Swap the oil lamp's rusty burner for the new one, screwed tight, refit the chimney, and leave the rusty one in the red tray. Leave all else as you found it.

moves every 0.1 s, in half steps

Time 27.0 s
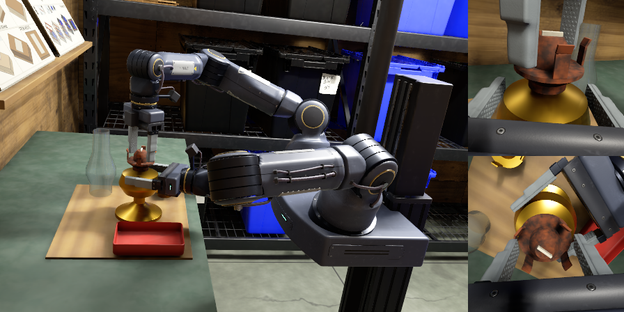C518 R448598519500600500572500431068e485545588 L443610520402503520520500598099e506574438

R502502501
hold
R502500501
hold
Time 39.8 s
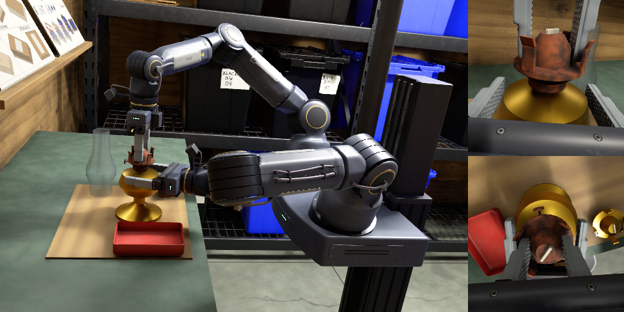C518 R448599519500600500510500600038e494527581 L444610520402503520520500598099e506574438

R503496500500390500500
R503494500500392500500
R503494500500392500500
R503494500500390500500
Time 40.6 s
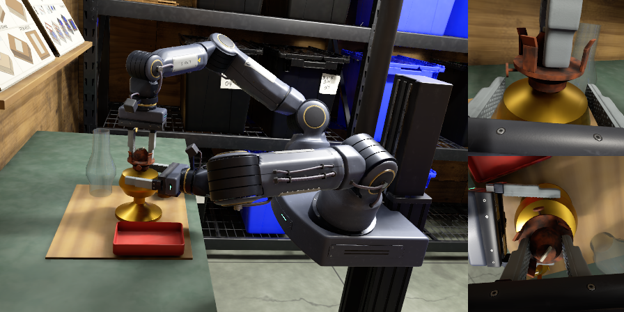C518 R448598519500600500400500497038e490534585 L444610520402503520520500598099e506574438

R503492500500390500500
R503492500498392499500
R503490500498390499500
R506484499500408500500
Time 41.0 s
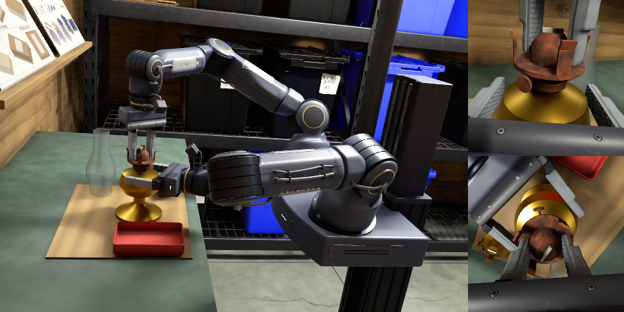C518 R448598519500600500433500426038e488538586 L444610520402503520520500598099e506574438

R506468499500452500500
R502462501
R502458501
R502464501
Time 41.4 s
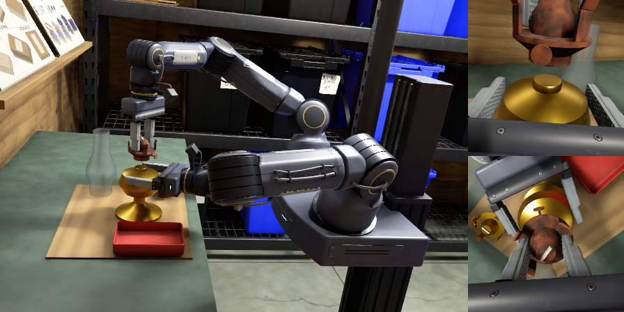C518 R448591519500600500450500413038e489536586 L444610520402503520520500598099e506574438

R502480501
R502492501
hold
hold
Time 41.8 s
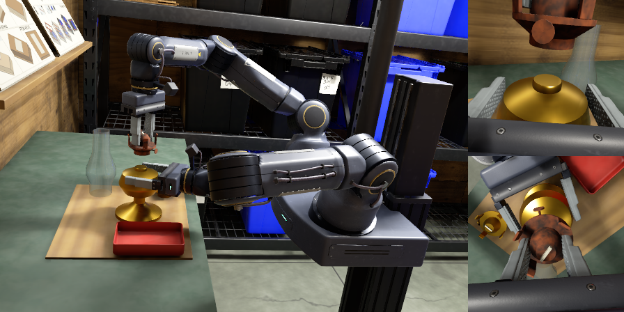C518 R448588519500600500450500413038e489535585 L444610520402503520520500598099e506574438

R506502479500496500500
R511504455500492500500
R518506424500488500500
R524506404500486500500
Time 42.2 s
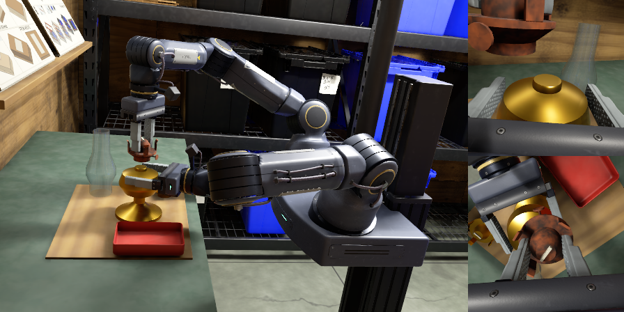C518 R450589510500600500455500411038e488537577 L444610520402503520520500598099e506574438

R527508393499484502500
R526514392499482502500
R524534401499480502500
R520556421499480502500
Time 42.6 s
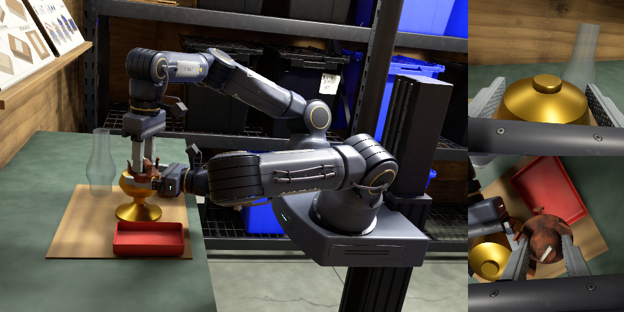C518 R455595485500600500468500405038e489542557 L444610520402503520520500598099e506574438

R512584453499482502500
R507602482500484500500
R503612500500484500500
R502608504500486500500
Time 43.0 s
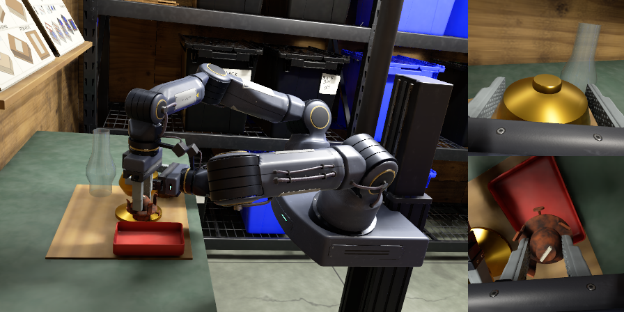C518 R456614481500600501479501402038e487552553 L444610520402503520520500598099e506574438

R502590501
R502568501497496500500
R502544501
R502530504500500500500
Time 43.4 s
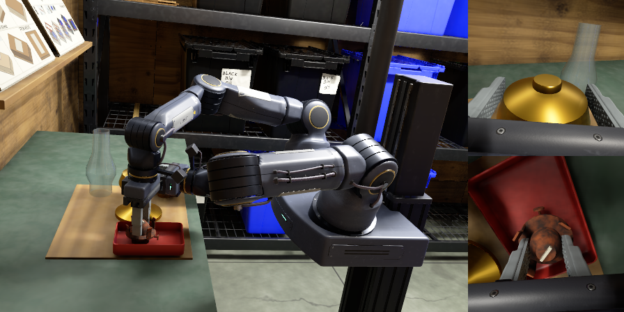C518 R456630481500600500483500401038e485560553 L444610520402503520520500598099e506574438

R502512501
hold
hold
R502506501500500500516
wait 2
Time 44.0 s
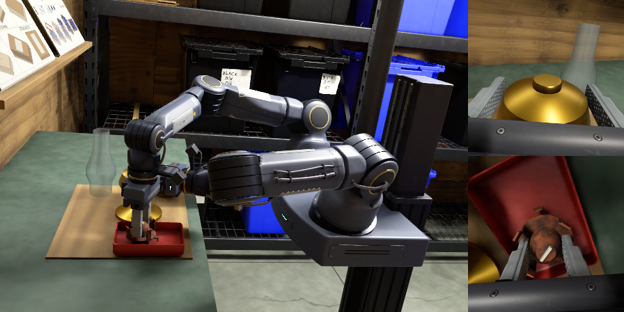C518 R456631481500600500483500401038e485560553 L444610520402503520520500598099e506574438

hold
hold
hold
R502486501
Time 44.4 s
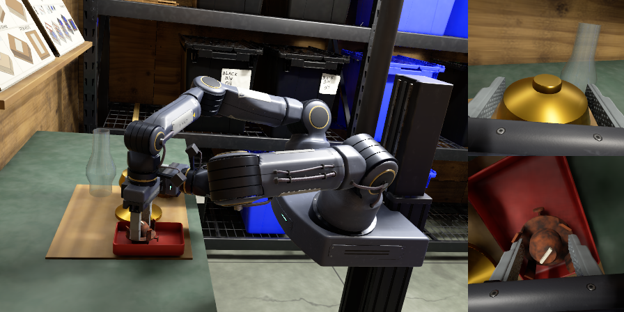C518 R456632481500600500483500401054e485561553 L444610520402503520520500598099e506574438

R502468501
R503440500
R503416503500504500500
R502396501500506500500
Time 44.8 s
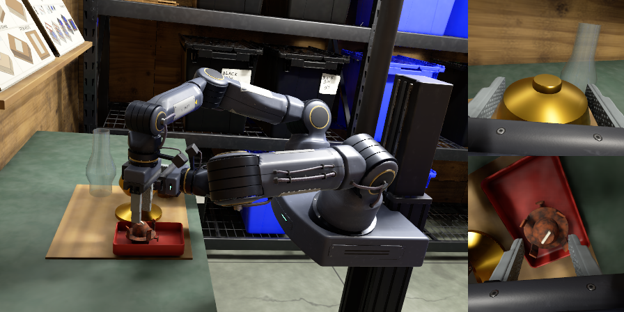C518 R456620481500600500482500402054e486555553 L444610520402503520520500598099e506574438

R502390504500506500500
R499400520500508500500
R492414548500512500500
R485440575500512500500
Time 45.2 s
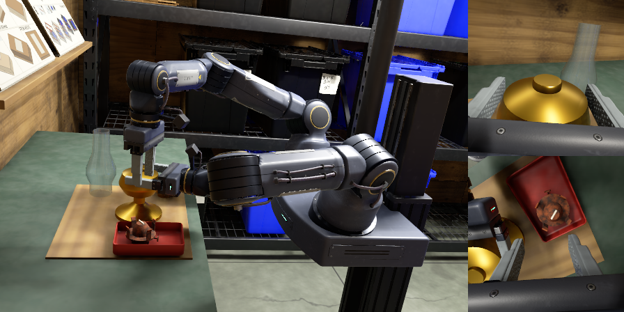C518 R455598487500600500474500403054e488545557 L444610520402503520520500598099e506574438

R480468594500512500500
R479488604500512500500
R483496607501512498500
R488496609501514498500
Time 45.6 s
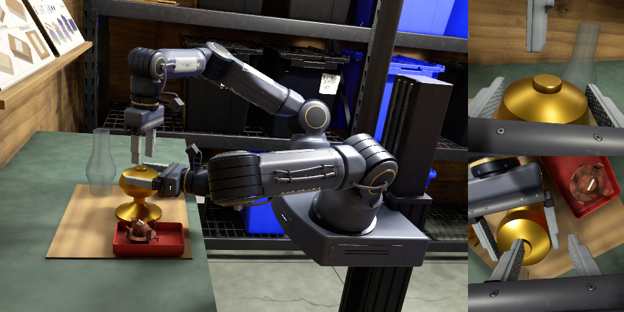C518 R451595509500600500466500406054e487540576 L444610520402503520520500598099e506574438

R498498607500514500500
R511498607500512500500
R521500610500512500500
R531502605500514500500
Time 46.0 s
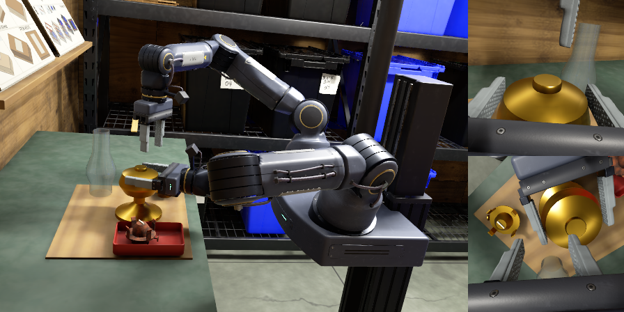C518 R452595529500600499458499409054e491535598 L444610520402503520520500598099e506574438

R536504602501514498500
R537520594501514498500
R532546581501514498500
R523574557501512498500
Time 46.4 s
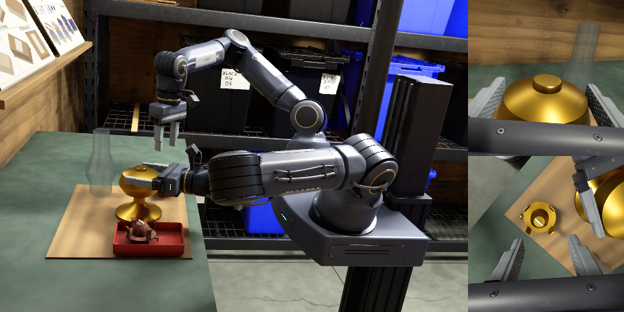C518 R460602551500600500448500415054e500531615 L444610520402503520520500598099e506574438

R510590529500510500500
R505588509500508500500
R503566500500506500500
R503540500500504500500
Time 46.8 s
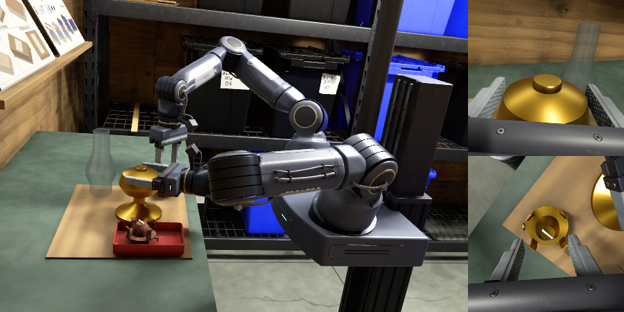C518 R461619553500600500443500418054e498537618 L444610520402503520520500598099e506574438

R503516500
R503502500
hold
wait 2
R500512500
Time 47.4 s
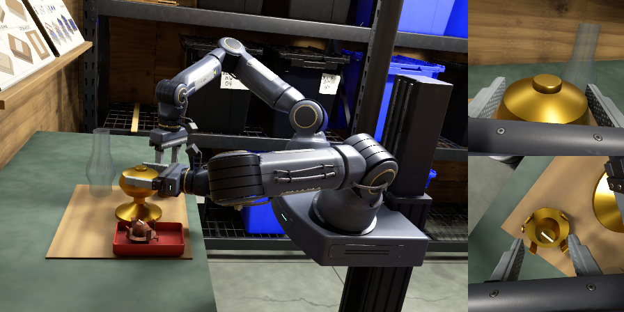C518 R461620553500600500443500418054e498538618 L444610520402503520520500598099e506574438

R500526500500502500500e489522501
R500540500500504500500
R500546500500504500500
R501542498
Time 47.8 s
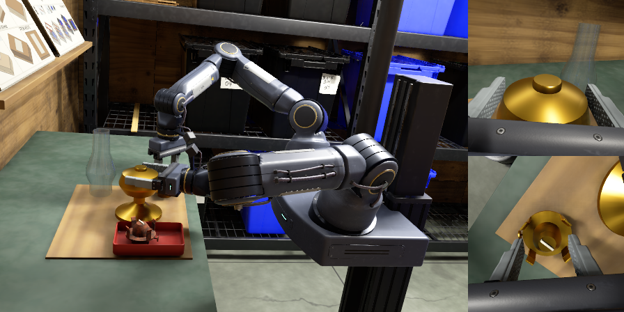C518 R460626553500600500442500419054e495543618 L444610520402503520520500598099e506574438

R501528498
R501512498
hold
R502500501
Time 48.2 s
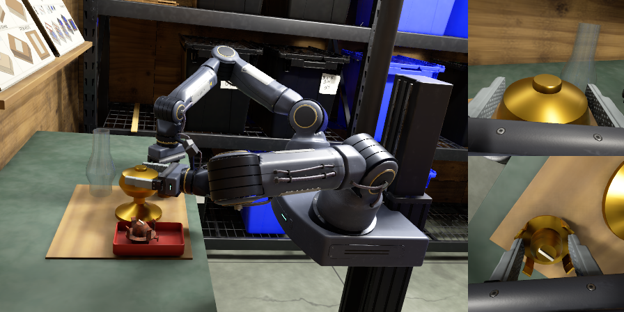C518 R460632552500600500441500419054e494545617 L444610520402503520520500598099e506574438

R502500501500502500460
R502498501500502500460
R501498498500500500460
hold
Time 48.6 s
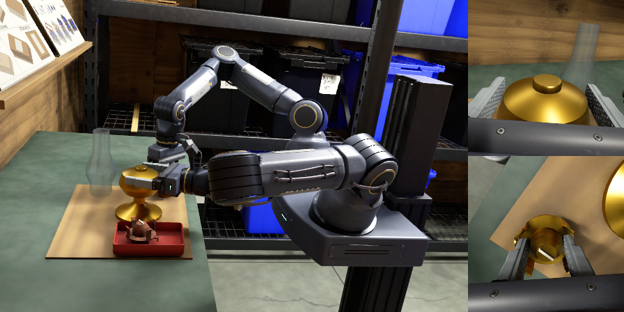C518 R460632553501600500441500419043e494545617 L444610520402503520520500598099e506574438

R503498500500500500460
R502498501499500502490
R502490501499500502490
R503472500500500500490
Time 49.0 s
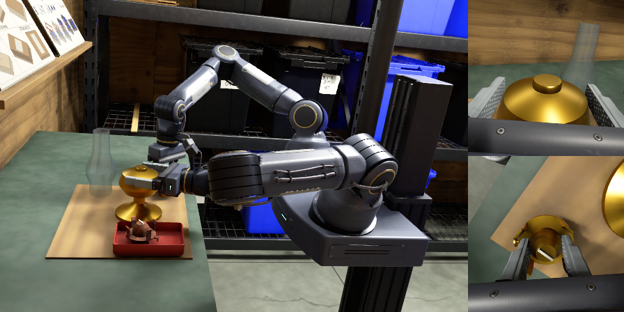C518 R460631553500600500441500419038e494544618 L444610520402503520520500598099e506574438

R501446498500496500500
R501420498502492501500
R502408501500484500500
R503406500500474500500
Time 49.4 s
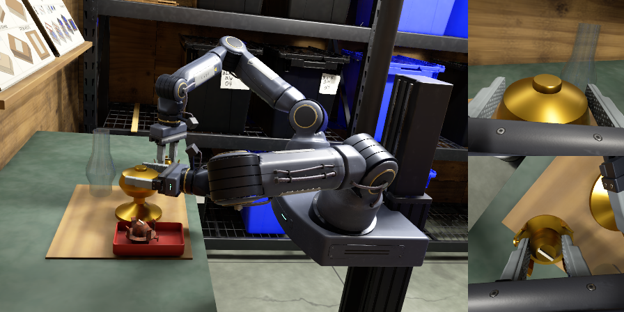C518 R460614553500600500448500415038e498537618 L444610520402503520520500598099e506574438

R503410500500468500500
R501408498500466500500
R501424498501472498500
R501442498501478498500
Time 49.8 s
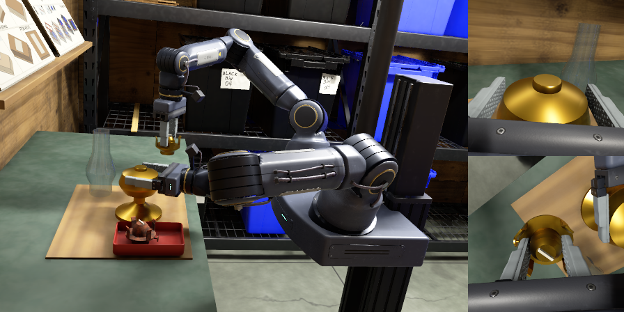C518 R460597552500600500468500405038e503531618 L444610520402503520520500598099e506574438

R502466501500486500500
hold
hold
hold
hold
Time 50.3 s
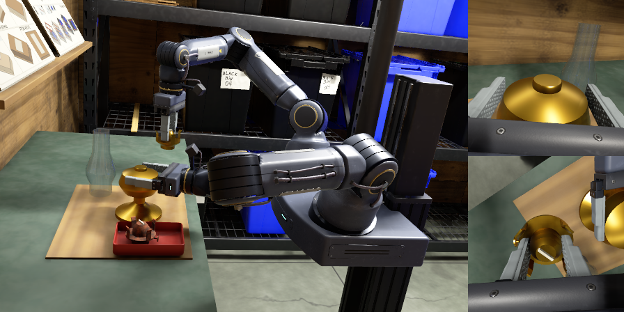C518 R460594553500600500472500404038e503530618 L444610520402503520520500598099e506574438

R497498482
R488496461500502500500e471516469
R478496435502504501500
R471496415502506501500
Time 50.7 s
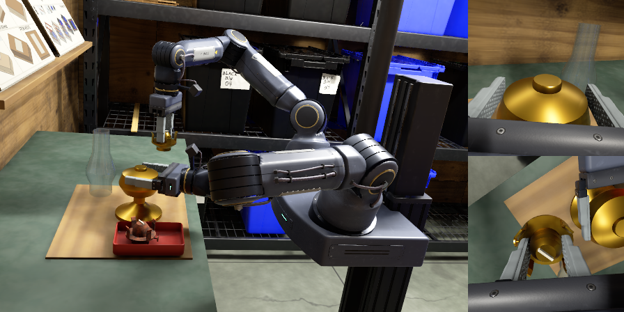C518 R458594547500600500471500404038e498532612 L444610520402503520520500598099e506574438

R469496405500506500500
R467496404499506502500
R469496408499506502500
R475498420499506502500
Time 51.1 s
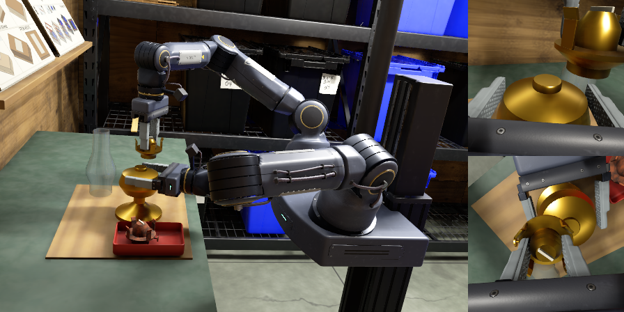C518 R450593525501600500467500406038e490536593 L444610520402503520520500598099e506574438

R484508451
R492518478499502502500
R498516496
hold
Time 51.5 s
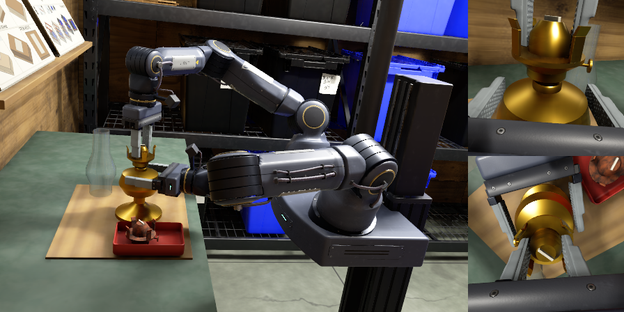C518 R447596518500600500465500406038e488539586 L444610520402503520520500598099e506574438

hold
hold
R503502503
R502508504
R502512504
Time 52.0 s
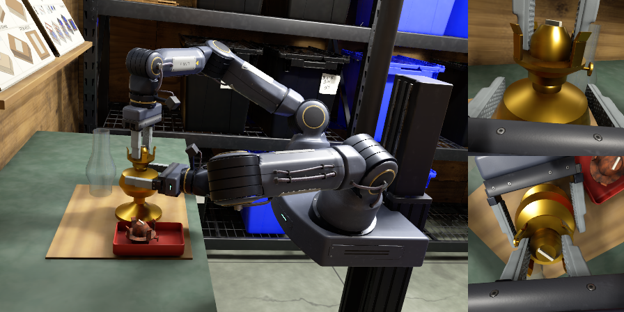C518 R447597519500600500465500406038e487539586 L444610520402503520520500598099e506574438

R502512501500506500500
R503508500502544501500
R502504501502584501500
R503504503500604500500
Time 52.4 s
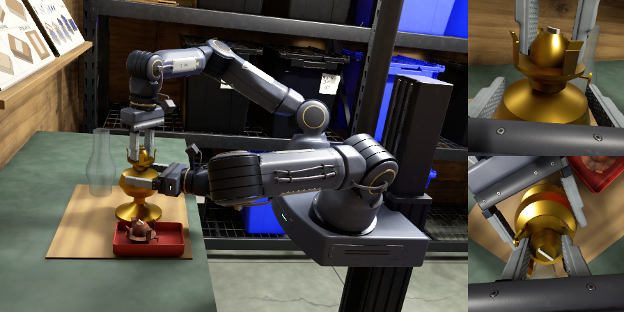C518 R448598519500600500446500416038e488538586 L444610520402503520520500598099e506574438

R503504503500610500500
R503504503500608500500
R503504503500608500500
R503504503500610500500
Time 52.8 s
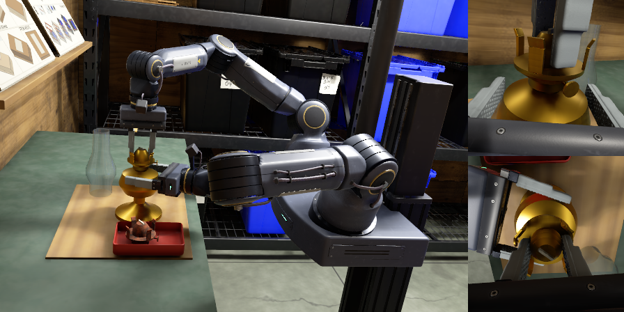C518 R448599519500600500402500478038e490534585 L444610520402503520520500598099e506574438

R506504502500608500500
R506504502500610500500
R506504502500608500500
R506504502501610498500
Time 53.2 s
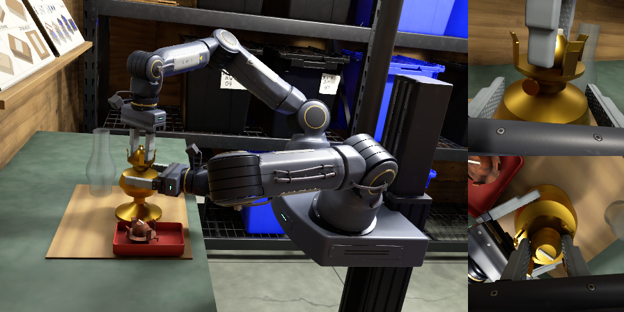C518 R448599519499600500416500554038e492530584 L444610520402503520520500598099e506574438

R506504499501610498500
R506504499501610498500
R506504499500610500500
R506504499500608500500
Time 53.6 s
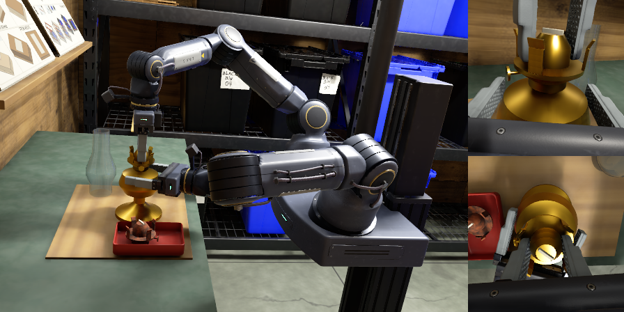C518 R448599519499600500488500599038e494527581 L444610520402503520520500598099e506574438

R506504499498612499500
R504504498498610499500
R504504498498610499500
R504504498498610499500
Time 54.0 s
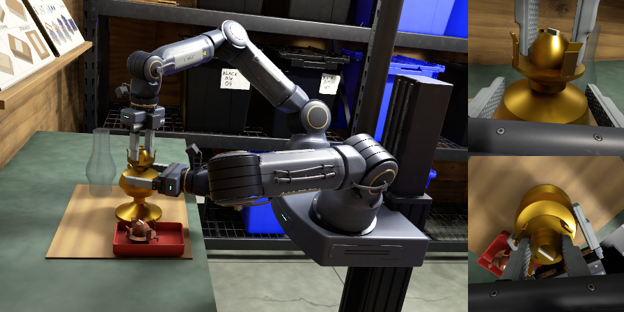C518 R448599519500600501563500578038e497523578 L444610520402503520520500598099e506574438

R504504498498608499500
R503504497500608500500
R503504497500608500500
R503504497499610502500
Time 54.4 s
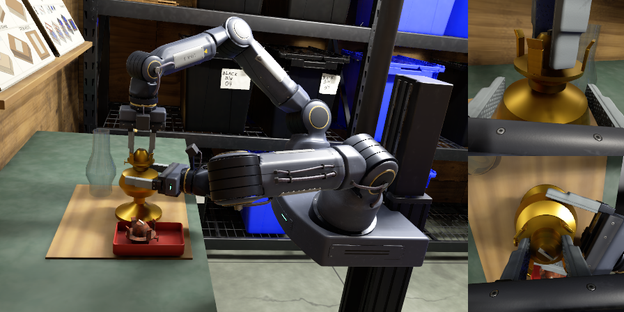C518 R448599519500600501598500520038e499521574 L444610520402503520520500598099e506574438

R501504498499604502500
R501504498499584502500
R501504498499558502500
R501504498499548502500
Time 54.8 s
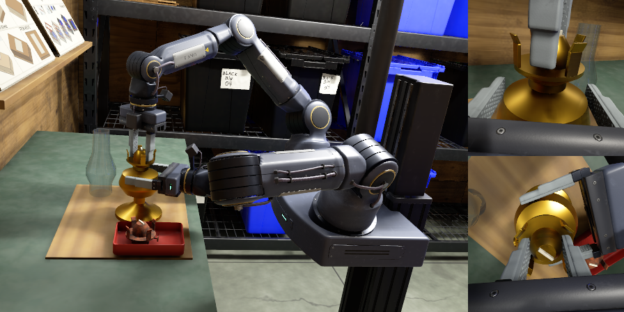C518 R448599519500600500587500451038e501519572 L444610520402503520520500598099e506574438

R501504498500544500500e516488471
R501504498500540500500e533476444
R501504498499526502500
Re512496479
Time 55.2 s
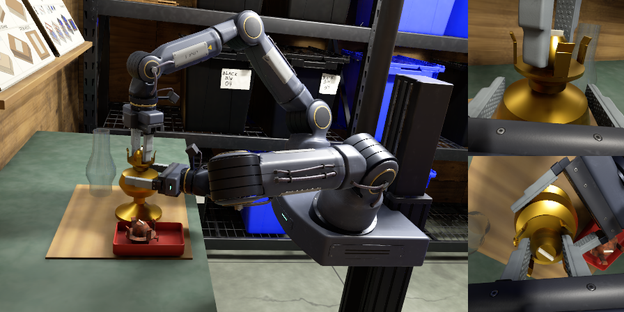C518 R448599519500600500571500430038e506515565 L444610520402503520520500598099e506574438

hold
hold
R501504498500500500540
R501504498500500500540
R501504498500500500540
